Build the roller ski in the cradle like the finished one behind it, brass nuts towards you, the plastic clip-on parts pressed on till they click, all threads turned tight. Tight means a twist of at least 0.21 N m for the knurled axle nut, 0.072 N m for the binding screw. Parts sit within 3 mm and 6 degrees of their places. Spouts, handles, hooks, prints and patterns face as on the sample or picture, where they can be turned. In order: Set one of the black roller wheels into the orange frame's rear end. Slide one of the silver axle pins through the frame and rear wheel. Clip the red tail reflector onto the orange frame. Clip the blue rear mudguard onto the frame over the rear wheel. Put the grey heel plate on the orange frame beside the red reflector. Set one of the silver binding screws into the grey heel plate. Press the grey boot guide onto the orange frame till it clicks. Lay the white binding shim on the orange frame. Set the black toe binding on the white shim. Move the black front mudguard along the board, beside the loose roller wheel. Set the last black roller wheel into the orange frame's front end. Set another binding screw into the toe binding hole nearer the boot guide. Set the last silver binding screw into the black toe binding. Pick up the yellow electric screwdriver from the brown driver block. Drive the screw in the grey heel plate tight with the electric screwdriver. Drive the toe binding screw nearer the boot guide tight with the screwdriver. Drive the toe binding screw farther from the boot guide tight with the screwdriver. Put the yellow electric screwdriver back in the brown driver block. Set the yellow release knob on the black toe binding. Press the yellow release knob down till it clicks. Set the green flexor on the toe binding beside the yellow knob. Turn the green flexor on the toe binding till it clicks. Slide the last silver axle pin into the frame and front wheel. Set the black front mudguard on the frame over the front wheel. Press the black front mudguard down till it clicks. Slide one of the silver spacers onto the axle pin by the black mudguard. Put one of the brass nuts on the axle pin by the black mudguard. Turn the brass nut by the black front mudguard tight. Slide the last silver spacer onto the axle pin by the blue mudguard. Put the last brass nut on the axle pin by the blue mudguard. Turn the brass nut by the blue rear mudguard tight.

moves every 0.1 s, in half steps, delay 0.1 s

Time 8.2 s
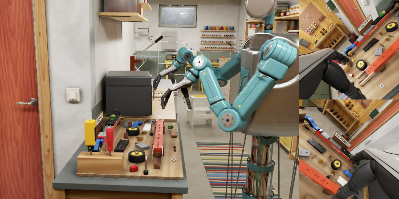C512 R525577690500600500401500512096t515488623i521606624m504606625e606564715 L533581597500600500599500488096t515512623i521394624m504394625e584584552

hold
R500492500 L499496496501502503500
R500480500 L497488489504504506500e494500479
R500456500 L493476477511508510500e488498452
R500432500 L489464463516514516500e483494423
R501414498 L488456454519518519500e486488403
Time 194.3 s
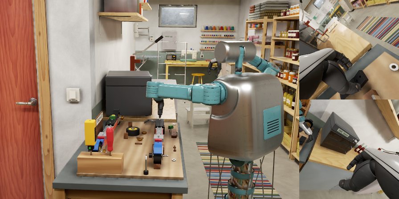C512 R612568793485598510417482553021t515522625i515572626m506544574e703561773 L520634759496600500496500400053t515487625i524419626m506419625e509575664

hold
L500500500
L500502500
L500508500
L500518500
L502526501
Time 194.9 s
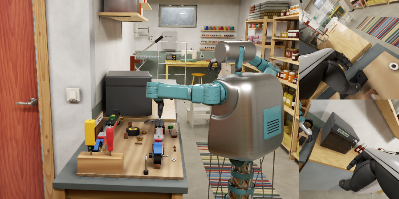C512 R612568793485598510417482553021t515522625i515572626m506544574e703561773 L520635759496600501496500400053t515487625i524419626m506419625e509575664

L500530500
L500532500
L500526500
L500520500e501502503
L500510500
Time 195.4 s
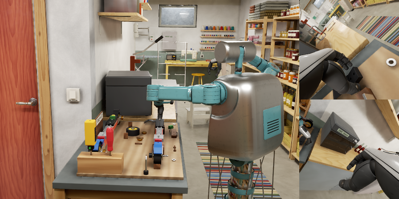C512 R612568793485598510417482553021t515522625i515572626m506544574e703561773 L520642759496600500496500400053t515487625i524419626m506419625e510579665

L500502500
hold
Lt500494500i500505500m500505501
hold
Li500505500m500505500
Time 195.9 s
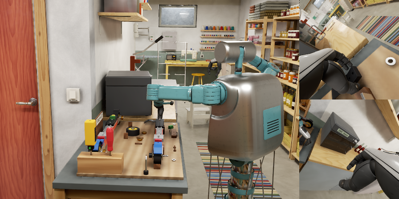C512 R612568793485598510417482553021t515522625i515572626m506544574e703561773 L520643759496600501496500400049t515485625i524421626m506421625e510579665

Lt500495500i500506500m500506500
Lt500496500i500506500m500506500
Lt500496500i500506500m500505500
Lt500495500i500506500m500506500
Lt500499500i500506500m500506500
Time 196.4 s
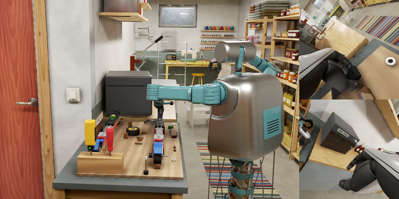C512 R612568793485598510417482553021t515522625i515572626m506544574e703561773 L520643759496600501496500400035t515479625i524429626m506429626e510579665

Lt500493499i500504499m500503499
Lt501478494i499510497m500509496
Lt503464487i498515495m499514493
Lt504461484i497518494m499517492
Lt505461484i497520493m499519492
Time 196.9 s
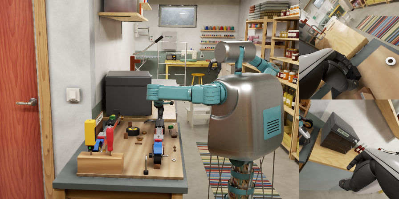C512 R612568793485598510417482553021t515522625i515572626m506544574e703561773 L520643759496600500496500400030t515476624i524432625m506431625e510579665

hold
hold
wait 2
L500492500
L500480500
L500460500500504500500
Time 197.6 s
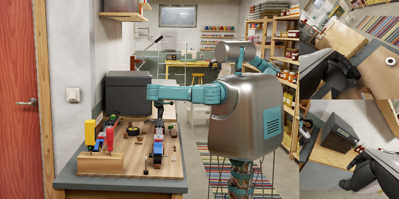C512 R612568793485598510417482553021t515522625i515572626m506544574e703561773 L520643759496600500496500400030t516476624i523431625m506431625e510578665

L498444499500508500500
L496430494498518499500
L492428485498526499500
L483446463500532500500
L470474438500536500500
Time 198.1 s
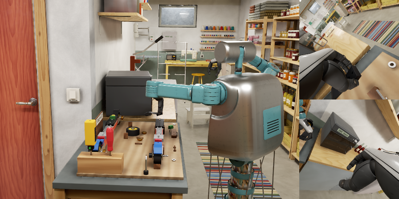C512 R612568793485598510417482553021t515522625i515572626m506544574e703561773 L519628757496600500484500401030t516476624i523431625m506431625e508573662

L460496422500536500500e474510432
L457508414500536500500e476514431
L458512417500536500500e482518439
L462512424498538499500e489518450
L466510432498538499500
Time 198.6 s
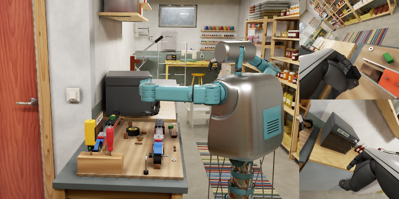C512 R612568793485598510417482553021t515522625i515572626m506544574e703561773 L510626738496600502453500412030t516476624i523431625m506431625e502576646

L468510437498536499500
L468508437500536500500
L469510439500536500500
L473520449500532500500
L480532460498524499500
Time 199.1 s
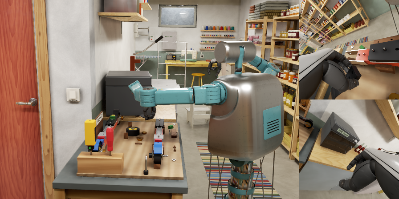C512 R612568793485598510417482553021t515522625i515572626m506544574e703561773 L501628721498600503427501432030t516476624i523431625m506431625e501579637

L489542477498514499500t503462484
L495546490
L499536497499502502500e501508503
L500520500
L500508500
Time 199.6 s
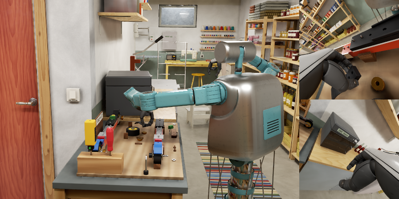C512 R612568793485598510417482553021t515522625i515572626m506544574e703561773 L498638715499600503419500441030t515476624i523431625m506431625e501584636

hold
L500500500
hold
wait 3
L499502502501500498500
L499506502
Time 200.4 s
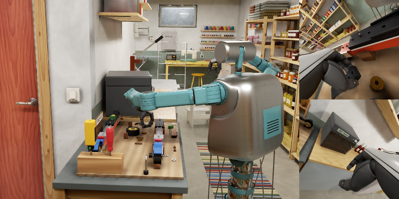C512 R612568793485598510417482553021t515522625i515572626m506544574e703561773 L498639715498600503419500441030t515476624i523431625m506431625e501584637

L502510501
L502510501500498500500
L500512500
L500514500
L500512500
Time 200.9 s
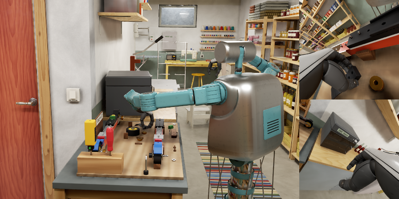C512 R612568793485598510417482553021t515522625i515572626m506544574e703561773 L498641715499600503420501441030t515476624i523431625m506431625e501585637

L500508500
hold
hold
hold
Lt502480495i499511498m500510497
Lt499500500i500501500m500501500
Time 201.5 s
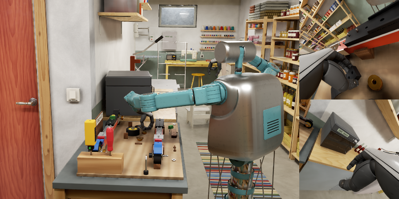C512 R612568793485598510417482553021t515522625i515572626m506544574e703561773 L498643715499600503420501441030t515476624i523431625m506431625e502586637

Lt500501500i500499500m500499500
Lt500501500i500498500m500498500
Lt500501500i500498500m500498500
Lt500502500i500497500m500497500
Lt500508499i500492499m500492499
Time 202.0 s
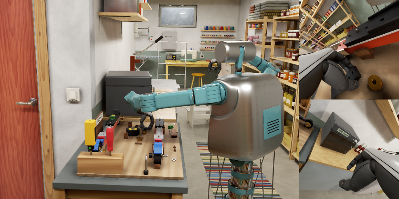C512 R612568793485598510417482553021t515522625i515572626m506544574e703561773 L498643715499600503420501441035t515479625i524429626m506429626e502586637

Lt500506500i500493500m500493500
Lt500504500i500496500m500496500
hold
Lt501499500
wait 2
L500492500
L500480500
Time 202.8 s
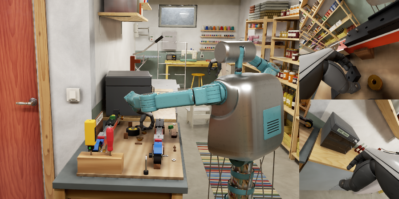C512 R612568793485598510417482553021t515522625i515572626m506544574e703561773 L498643715499600503420501441047t515484624i524422626m506422625e502586637

L500462500
L498446499t500503500i500497500m500497500
L497440497501496496500t500508500i500492500m500492500
L494444494500492494500t500514500i500486500m500486500
L489462490499484489500t500517500i500483500m500483500e497482484
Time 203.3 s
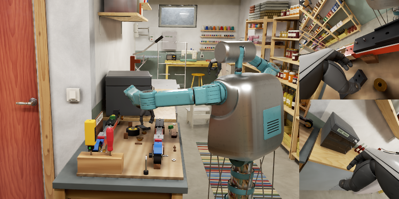C512 R612568793485598510417482553021t515522625i515572626m506544574e703561773 L498633715499600503420502440052t515486624i524420626m506420625e501582636

L482482486499474485500t500518500i500482500m500482500
L477498482498470480500t500513499
L477504482499468479500
L477504482499468479500
L477504480498468480500
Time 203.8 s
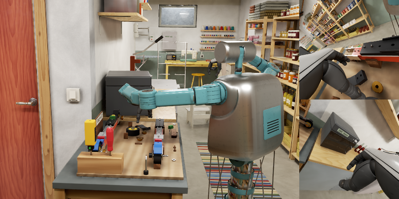C512 R612568793485598510417482553021t515522625i515572626m506544574e703561773 L494628711513599504436511424096t515509624i524397625m506398626e500581630

L477504480498468480500
L477506482499468479500
L477506482499468479500
L477506480498468480500
L478504478498468480500
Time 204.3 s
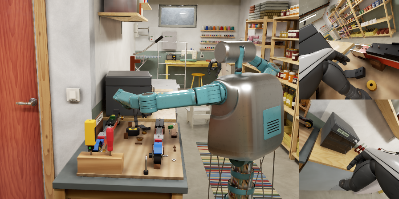C512 R612568793485598510417482553021t515522625i515572626m506544574e703561773 L488629706530595508464519409096t515509624i524397625m506397625e501583623

L477504480500468481500
L477506480500468481500e504498468
L479506480498468480500
L479504480499468479500
L478506478499468479500
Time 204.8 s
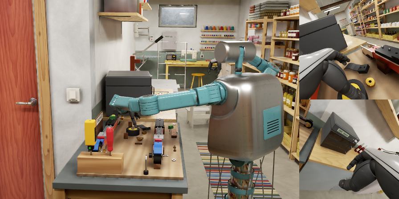C512 R612568793485598510417482553021t515522625i515572626m506544574e703561773 L483630701543589518496522402096t515509624i524397625m506397625e502584614

L478506478498468480500
L477506480498468480500
L480506479498468480500
L480504479501468479500
L480506479500468481500
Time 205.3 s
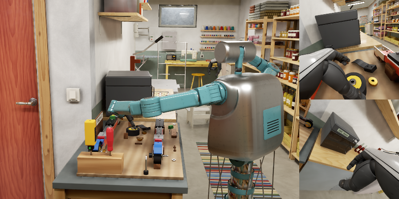C512 R612568793485598510417482553021t515522625i515572626m506544574e703561773 L478631696552580531529518406096t515509624i524397625m506397625e504584607

L480506479498468480500
L480506479498468480500
L480506479499468479500
L482506479498468480500
L483506482498470480500
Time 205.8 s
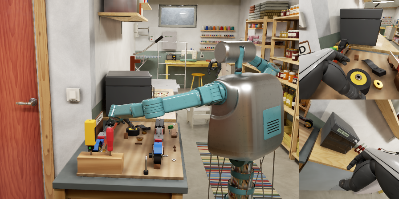C512 R612568793485598510417482553021t515522625i515572626m506544574e703561773 L472632691554570546557509419096t515509624i524397625m506397625e506584599

L489510488499476485500
L497514497499482489500
L501512504500490494500
L502510507
L503506505500498500500m499498499
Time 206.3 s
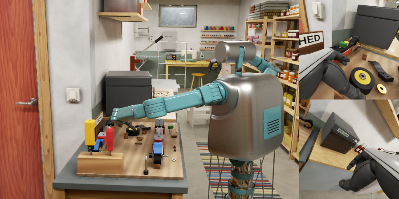C512 R612568793485598510417482553021t515522625i515572626m506544574e703561773 L470634689553564556573500431096t515509624i524397625m507399626e508583596

hold
L500500500m499498499
hold
hold
L501504503
L504508506
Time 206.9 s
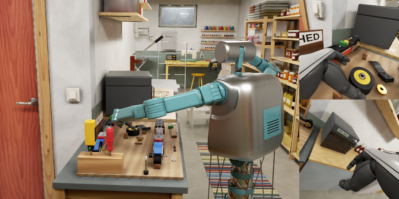C512 R612568793485598510417482553021t515522625i515572626m506544574e703561773 L471635690552564556573500432096t515509624i524397625m506397625e508583595

L511516512
L517520518
L519522519m501501500
L519522519
L517520518m501501501
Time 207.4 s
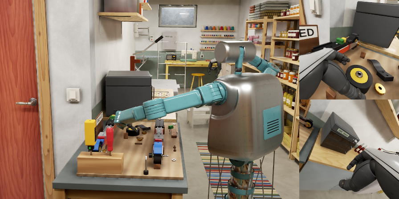C512 R612568793485598510417482553021t515522625i515572626m506544574e703561773 L474639693552564556573500432096t515509624i524397625m506396625e508585597

L514518515
L509512511
L508508507
hold
L502502501
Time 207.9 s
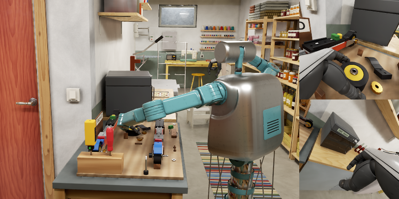C512 R612568793485598510417482553021t515522625i515572626m506544574e703561773 L477643697552564556573500432096t515509624i524397625m507397626e507587599

hold
Lt500492501i500505500m500504500
hold
Li500505500m500504500
Lt500496500i500504500m500504500
Lt500497500i500505500m500504500
Lt500496500i500505500m500504500
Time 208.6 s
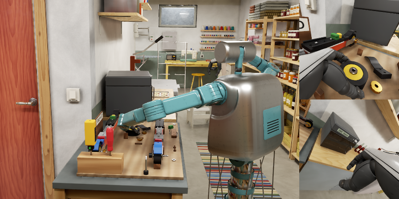C512 R612568793485598510417482553021t515522625i515572626m506544574e703561773 L477643697552564556573500432083t515501625i524404625m507402626e507587599

Lt500496500i500505500m500505500
Lt500501500i501500500m500505500
Li500499500m500505500
Lt500496500i500502500m500501499
Lt500483500i499508500m500505499
Lt501473499i499513500m500509499
Lt501471498i499514500m500513499
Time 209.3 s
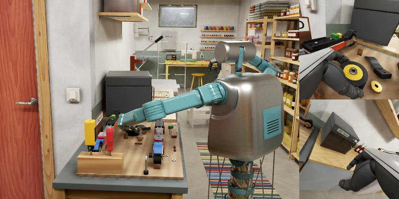C512 R612568793485598510417482553021t515522625i515572626m506544574e703561773 L477643697552564556573500432076t515498624i524408625m507408625e507587599

Lt502471498i499516500m500515499
hold
hold
L500490500
L500478500
L500456500499502502500
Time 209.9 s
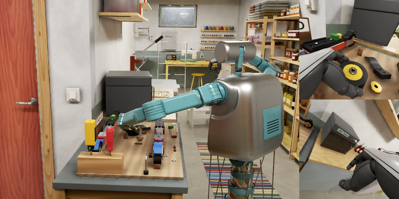C512 R612568793485598510417482553021t515522625i515572626m506544574e703561773 L477642697552564556573500432073t515497625i524409625m507408625e507587598

L501438503
L510438509495506509500
L517450518489512515500
L525466527485516520500
L530478531483520526500
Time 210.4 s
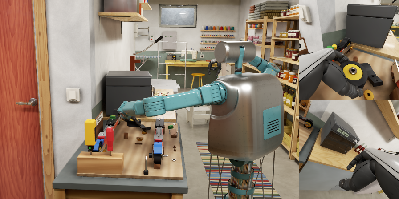C512 R612568793485598510417482553021t515522625i515572626m506544574e703561773 L480629699550571549569502427073t515497625i524409625m507408625e507581597

L534484532482520528500
L533486534482520530500
L533486534482520530500
L533488534480522529500
L534488532481522527500
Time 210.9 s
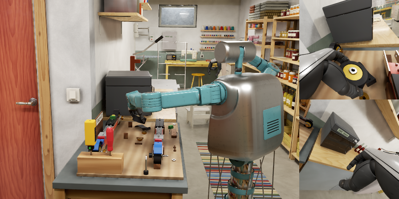C512 R612568793485598510417482553021t515522625i515572626m506544574e703561773 L488626707536589528553504416073t515497625i524409625m507408625e504578603

L534486532481520527500
L536486533482520528500
L535488535482520530500
L536490533480522529500
L536488533481522527500
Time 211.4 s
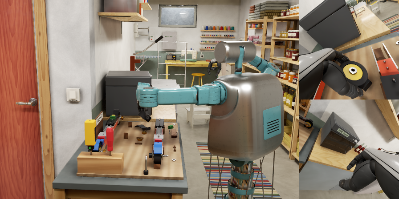C512 R612568793485598510417482553021t515522625i515572626m506544574e703561773 L496624715515599506536500407073t515497625i524409625m507408625e501575615

L536488533482520528500
L536490533482520528500
L536490533481520527500
L536490531480520529500
L536490531482522530500
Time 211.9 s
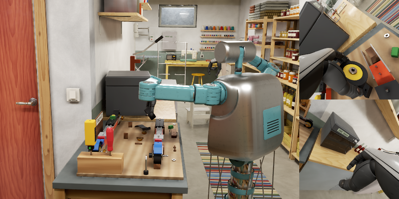C512 R612568793485598510417482553021t515522625i515572626m506544574e703561773 L504621723489599488519490402073t515497625i524409625m507408625e500570632

L536490531482522528500
L536492533481520527500
L536492533481520527500e522474575
L536492531482520528500e526470569
L537492529482520528500
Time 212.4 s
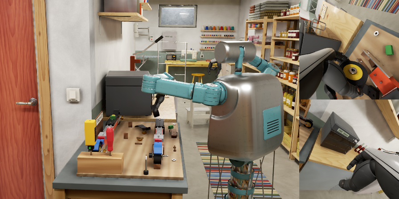C512 R612568793485598510417482553021t515522625i515572626m506544574e703561773 L512619731460589476504476403073t515497625i524409625m507409625e504565650

L537492529480522529500
L535494528481520527500
L530502525486516523500
L522510518491512516500
L510516509495508509500
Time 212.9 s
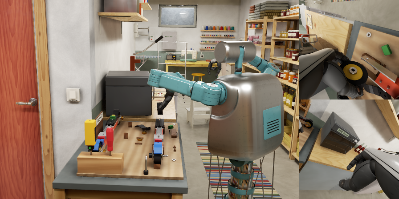C512 R612568793485598510417482553021t515522625i515572626m506544574e703561773 L520617738437572473496461408073t515497625i524409625m507409625e512560667

L503516503497504503500
hold
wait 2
L500500500
hold
L502504501500498500500
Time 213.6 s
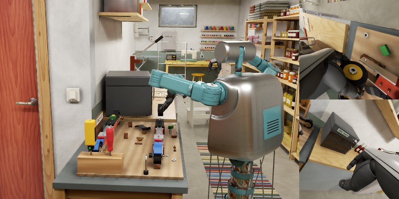C512 R612568793485598510417482553021t515522625i515572626m506544574e703561773 L521620738434570473494459409073t515497625i524409625m507409625e514561670

L502508501
L502516501499500502500
L500524500
L500530500
L500530500
